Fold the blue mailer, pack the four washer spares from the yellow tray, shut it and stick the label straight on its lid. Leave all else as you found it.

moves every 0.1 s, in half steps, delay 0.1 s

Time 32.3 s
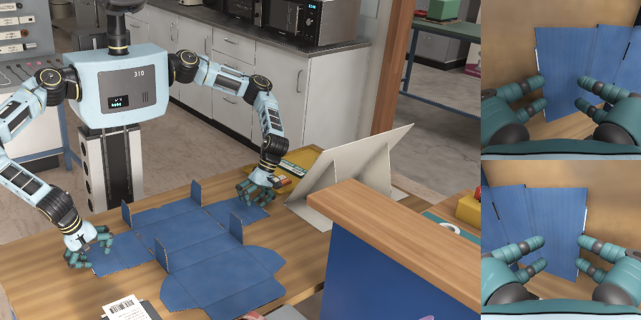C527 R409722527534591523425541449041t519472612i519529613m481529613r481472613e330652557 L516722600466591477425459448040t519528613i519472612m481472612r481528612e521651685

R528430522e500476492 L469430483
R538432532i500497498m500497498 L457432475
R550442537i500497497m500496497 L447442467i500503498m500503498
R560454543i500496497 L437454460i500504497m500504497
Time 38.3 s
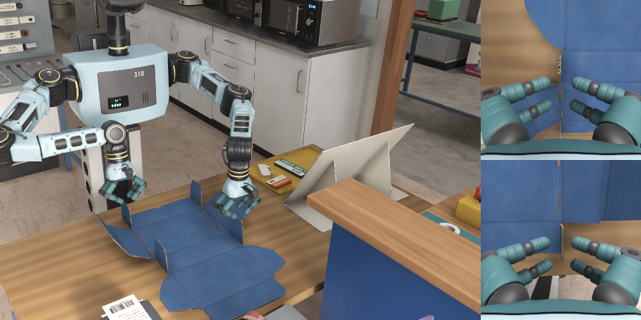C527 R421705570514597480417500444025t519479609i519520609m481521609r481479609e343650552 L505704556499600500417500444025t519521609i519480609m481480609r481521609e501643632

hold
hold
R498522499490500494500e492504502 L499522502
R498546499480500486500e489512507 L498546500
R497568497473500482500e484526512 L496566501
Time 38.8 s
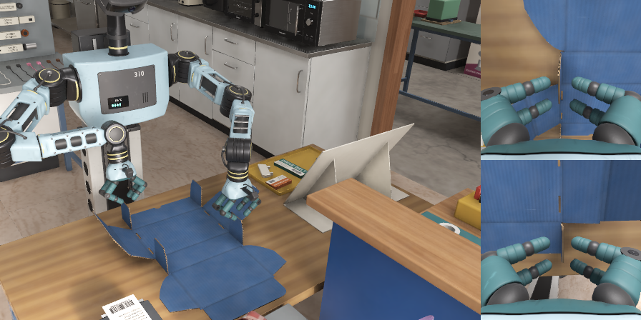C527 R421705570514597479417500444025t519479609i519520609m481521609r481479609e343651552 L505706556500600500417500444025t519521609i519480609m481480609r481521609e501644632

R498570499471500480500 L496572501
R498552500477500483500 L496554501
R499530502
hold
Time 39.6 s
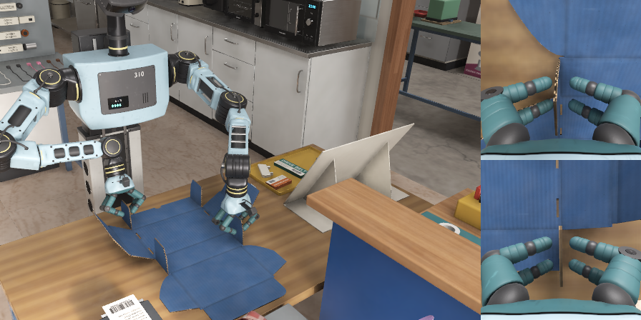C527 R421717569525590464417500444018t519483609i519517609m481518609r481482609e340656554 L504717555500600500417500444018t519517609i519483609m481483609r481518609e497649631

Rt500505500i500495500m500495500r500505500 Lt500495500i500505500m500505500r500495500
Rt500505500i500495500m500495500r500505500 Lt500495500i500505500m500505500r500495500
Rt500505500i500495500m500495500r500505500 Lt500495500i500505500m500505500r500495500
Rt500505500i500495500m500495500r500505500 Lt500495500i500505500m500505500r500495500
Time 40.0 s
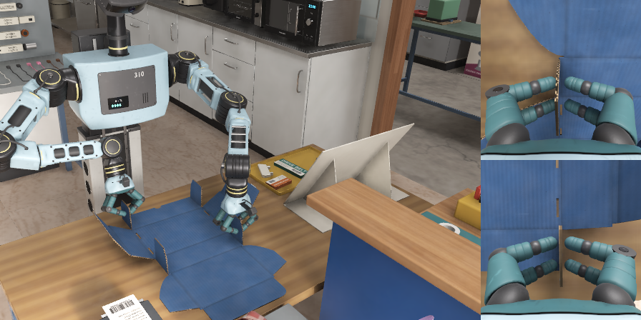C527 R421717569525590464417500444007t519489609i519512609m481512609r481488609e340656554 L504717555500600500417500444007t519511609i519488609m481488609r481512609e497649631

Rt500505500i500495500m500495500r500505500 Lt500495500i500505500m500505500r500495500
Rt500500499i500501500m500495500r500505500 Lt500499500i500501500m500501500r500495500
Rt500502498i500497497m500497497r500503498 Lt500496496i500506495m500506495r500495495
Rt500506495i500490492m500491492r500508493 Lt500493492i500512489m500512489r500490490
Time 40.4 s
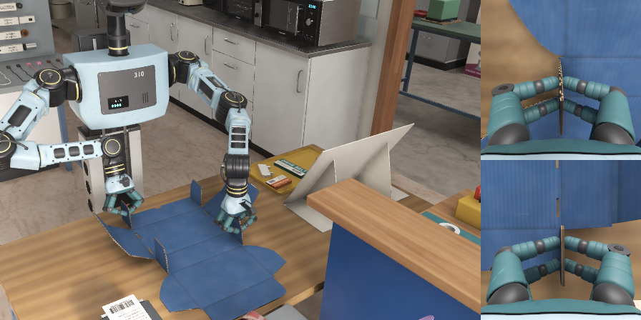C527 R421717569525590464417501444001t519492609i519509610m481508610r481492610e340656554 L504717555500600500417500444000t519507610i519491610m481491610r481507610e497649631

Rt500510492i500485487m500486487r500513487 Lt500490491i500516485m500516485r500486486
Rt500510492i500485487m500485487r500514487 Li500515487m500515487
R499498502500500502500m500486488 Li500514488m500514488r500487489
R501496498511500510500t500509493i500486488
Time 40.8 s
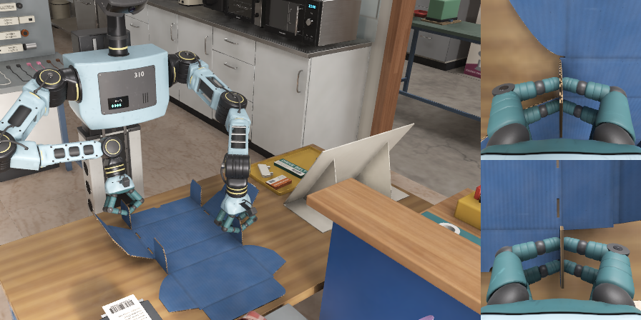C527 R421717569525590464417500444000t519494608i519507608m481506608r481493608e340656554 L504718555500600500417500444000t519506608i519493608m481493608r481506607e497649631

R506494492523500517500
R509490487532500523500
R511490485539500526500
R511488485541500527500
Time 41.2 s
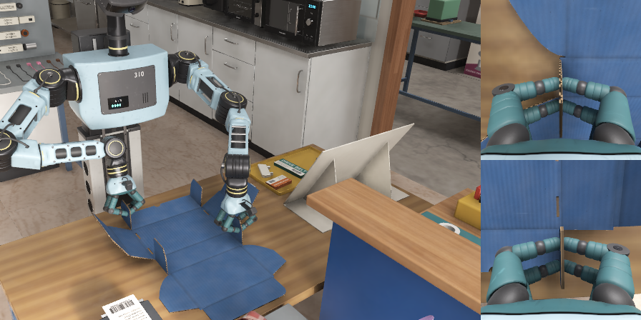C527 R421716568517595474417499444000t519494607i519507607m481506608r481494608e342654553 L504717555500600500417500444000t519506608i519493608m481493608r481506608e497649631

R513488485541500527500
R513490485541500527500
R515490484541500527500
R515492484544500529500 L499498504500500500500
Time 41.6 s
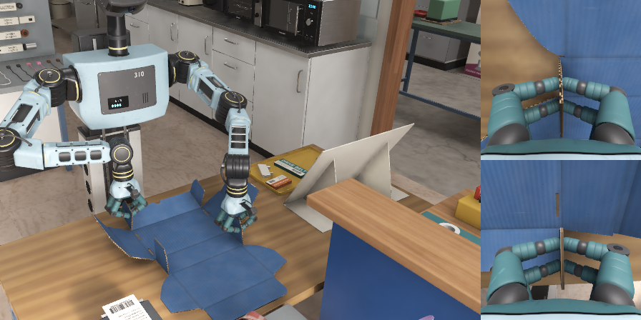C527 R422715566503600495418499443000t519494607i519507607m481507608r481494608e346652552 L504717555500600500417500444000t519506607i519493608m481493608r481506608e497649631

R515494484544502529500
R514496482544502529500i500487490m500486487
R514498482542502529500
R514500482541500527500 L499498502
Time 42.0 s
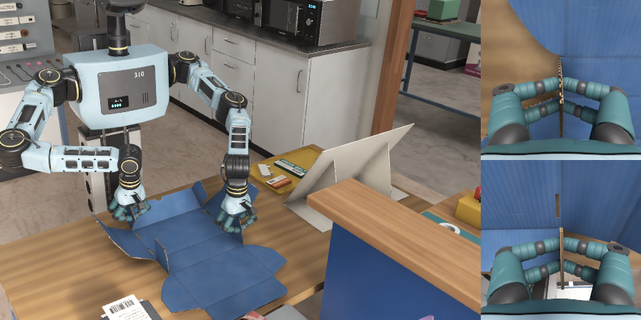C527 R424714563488598517418500443000t519494607i519507607m481507608r481494608e354652551 L504717555500600500418500443000t519506607i519493608m481493608r481506608e498649631

R515502484541500527500
R513504485541500527500t500508495m500486486
R513506485542502529500
R513508485540502529500e593504519
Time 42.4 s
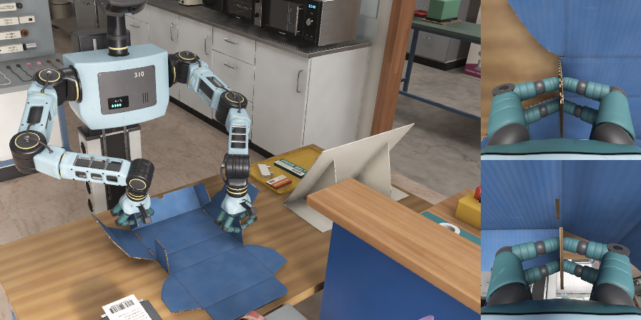C527 R426714561474589538418500443000t519494607i519507607m481507608r481494608e364654551 L504717555500600500418500443000t519506607i519493608m481493608r481506608e498649631

R511508485538502528500t500506496i500490493m500489490r500510491e596500522
R508506490527500520500t500502499i500496498m500496497r500504497e575494519
Rt500499500i500501500m500501500r500499500
Rt500497500i500503500m500503500r500497500
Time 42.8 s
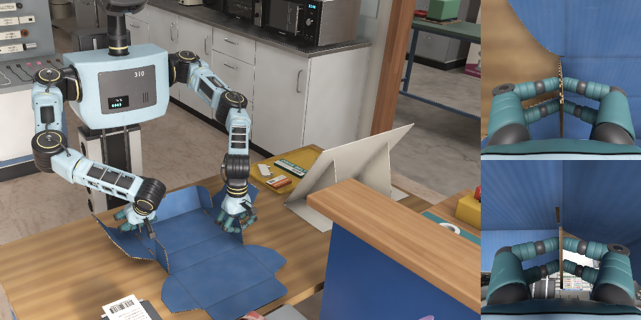C527 R428715559464576554417500443000t519493608i519507608m481508608r481493608e376654554 L505718555500600500418500443000t519506607i519493608m481493608r481506608e497648631

Rt500495500i500505500m500504500r500495500
Rt500489500i500514500m500513500r500486500
Rt500488501i500512501r500488501
Rt500492501i500508501m500508501 Lt500492494r500487488
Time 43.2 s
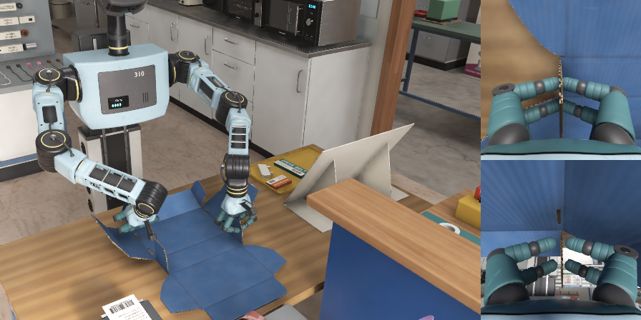C527 R428715559462575555418500443015t519485608i519516608m481516609r481484609e379654555 L504718555500600500418500443000t519506607i519493608m481493608r481506608e497648631

Rm500503500r500497500
Rr500499500
R499498502498500499500
R499490502487500491500
R500482500475500483500 L499498504498500499500
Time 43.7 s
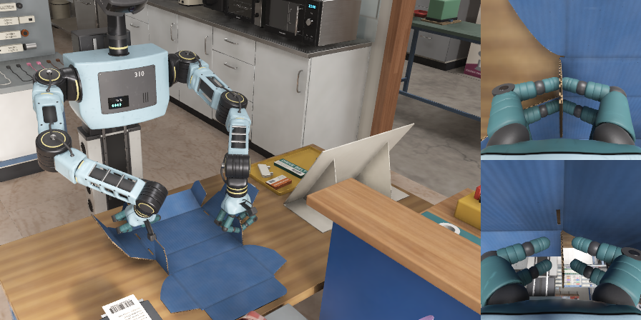C527 R428715559462575555418500443026t519479609i519521609m481521609r481479609e379654555 L504717555500600500418500443000t519506608i519493608m481493608r481506608e498648631

R500474498463500476500 L496496507487500491500
R501472498459500473500 L493492512475500483500
R506472490458500471500 L490490517466500477500
R516474480458500471500 L488488519461500474500
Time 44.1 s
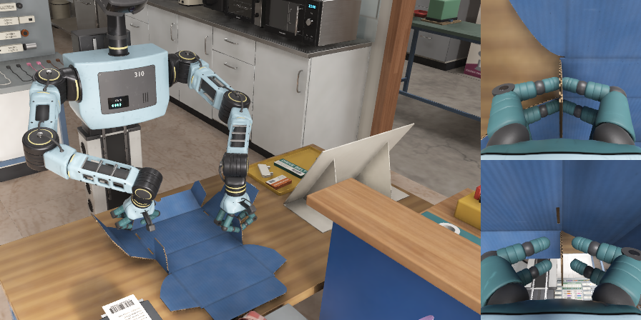C527 R428712558471586542418499443026t519479609i519521609m481521609r481479609e370650551 L504717555504600495418501443000t519506608i519493608m481494608r481506607e501649634

R528482462465502475500 L487488522459500473500
R538490446473502480500 L484488520459500473500
R546496434480500484500 L484490520456502471500
R550500426483500488500 L484492520456502471500i500514487m500513491r500487490e531502552
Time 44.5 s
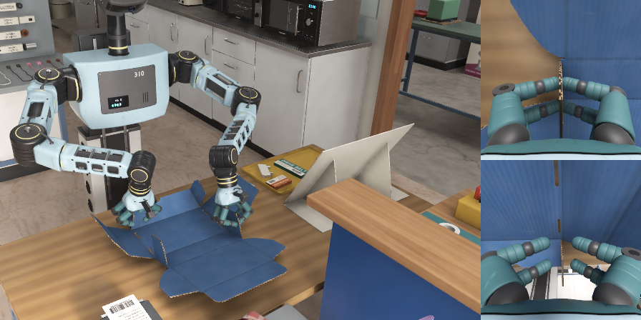C527 R432710553483596524417500444026t519479609i519521609m481521609r481479609e365647550 L503715558519595475418501443000t519506608i519493608m481494607r481506607e510649645

R552502426485500489500 L485494522456502471500
R552504426485500489500 L485494522456502471500
R549510429485500489500 L485496522456502471500
R542516436486500491500 L484498520458500471500
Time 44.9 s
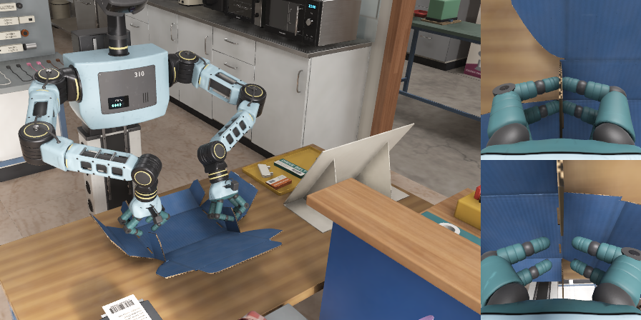C527 R440710541489598516417500444026t519479609i519521609m481521609r481479609e372646550 L501714560532583455418501443000t519506608i519493609m481494607r481506606e515649653

R530516454 L487498515468500479500
Lt500491492i500514485m500512491r500487491
hold
Rt500505500i500495500m500495500r500505500
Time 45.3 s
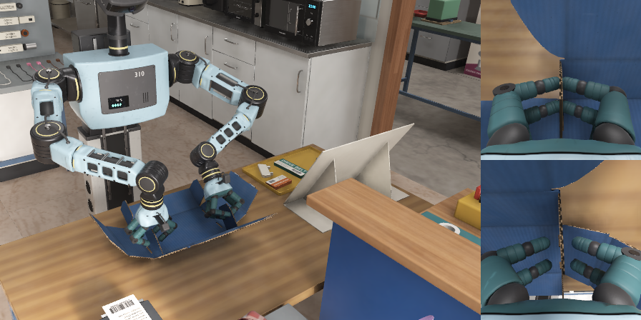C527 R446712533493599511417500444026t519479609i519521609m481521609r481479609e378646552 L500713562540570441418500443000t519506608i519493608m481494607r481506606e516652657

L499502502497500497500
Rt500505500i500495500m500495500r500505500
Rt500505500i500495500m500495500r500505500
Rt500505500i500495500m500495500r500505500
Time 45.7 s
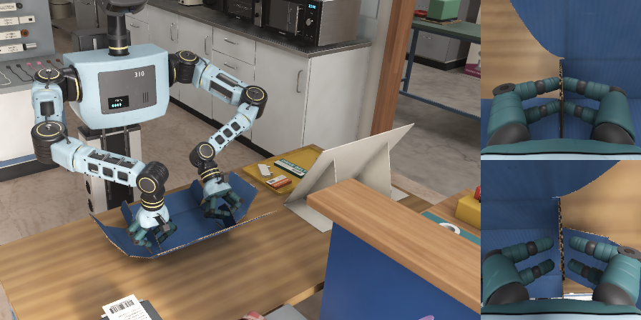C527 R446712532493599510417500444016t519484609i519517609m481517609r481484609e378646552 L499713563541569440417500444000t519506608i519493608m481494607r481506607e516653658

Rt500505500i500495500m500495500r500505500
Rt500505500i500495500m500495500r500505500
Rt500505500i500495500m500495500r500505500
Rt500505500i500495500m500495500r500505500
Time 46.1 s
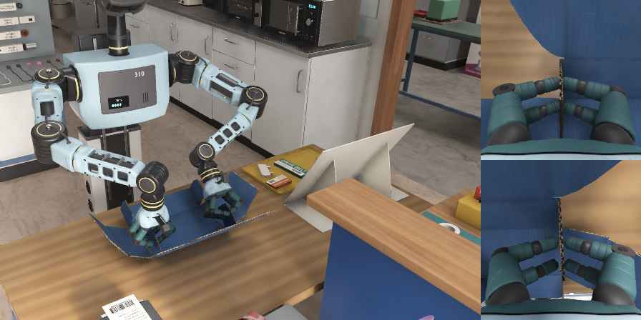C527 R446712532493599510417500444005t519490609i519511609m481511609r481489609e378646552 L499713563541569440417500444000t519506608i519493608m481494607r481506607e516653658

Rt500500499i500495500m500501500r500505500
Rt500502498i500497498m500497498r500502498
Rt500506494i500492492m500490492r500508493
Rt500510492i500487487m500485487r500513488 Li500515485m500512492r500488492
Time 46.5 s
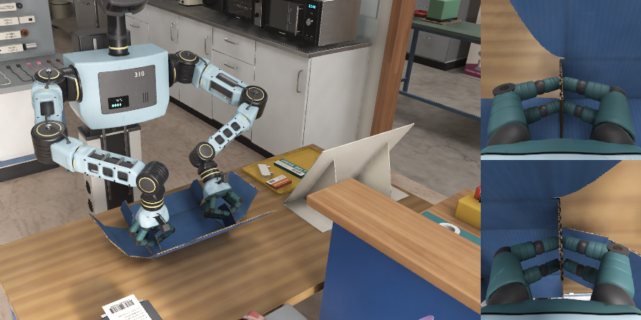C527 R446712532493599510417500444000t519492609i519508609m481509609r481493609e378646552 L499713563541569440417500444000t519506608i519493608m481494607r481506607e516653658

Rt500510492i500486487m500485487r500514488 L502502500
hold
Ri500487489r500512489
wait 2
Lt500495496i500508492m500506496r500494496
Lt500500499i500500499m500500501r500500501
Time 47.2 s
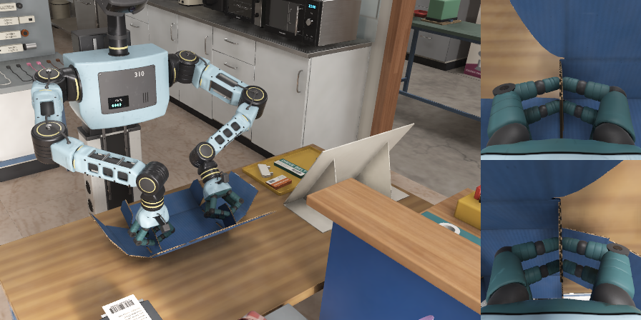C527 R446713532493599510417500444000t519494608i519507608m481507608r481494608e378646552 L499713563541569440417500444000t519506608i519493608m481494607r481507607e516653658

Lt500502500i500498500m500498500r500502500
Lt500504500i500496500m500496500r500504500
Lt500510499i500490499m500490500r500511500
Lt500514500i500487500m500485501r500515501
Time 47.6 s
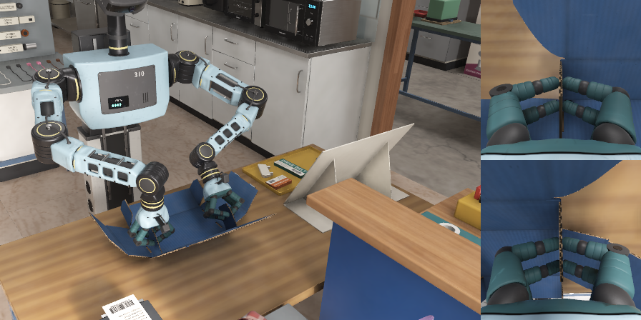C527 R446713532493599510417500444000t519494608i519507608m481507607r481494607e378646552 L499713562541569440417500444004t519510608i519490609m481490607r481510607e516653657

Lt500510500i500491500m500490501r500510501
Lt500504500m500495501r500504501
Lt500500501
Lr500500501
L489484515
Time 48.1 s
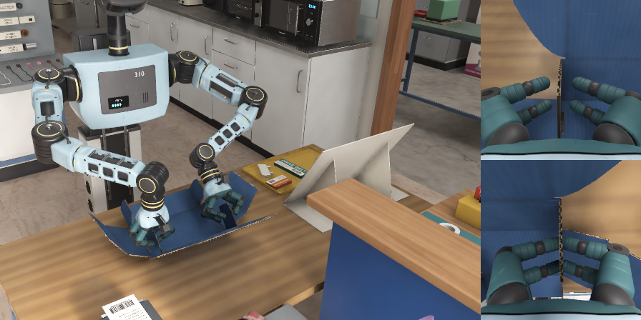C527 R446712532493599511417500444000t519494608i519507608m481507607r481494607e378646552 L500713562542568440418500443025t519521609i519479609m481479609r481521608e515653657

L472456540
R497500505493500496500i500486487m500487490r500512490 L454440566505500503500
R494504510483500488500 L441444588510500508500
R489506513475500481500 L432462603517500512500
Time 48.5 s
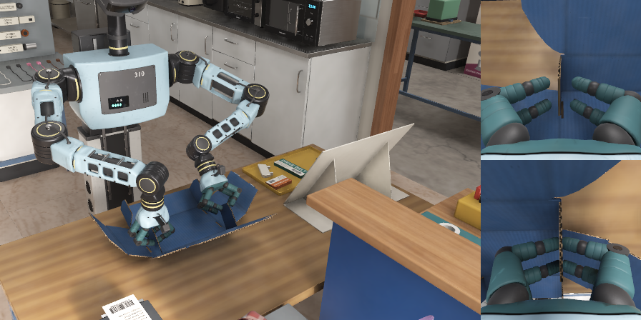C527 R446713532493599509417500444000t519494608i519507608m481507607r481494607e378646552 L495707568541569440417500444025t519521609i519479609m481479609r481521609e517652660

R487510515470500478500 L425480608522500515500e512486526
R488510517468500477500 L422492613527500518500
R488512517465500475500 L422500613529500518500
R488514517465500475500 L426512610529498518500
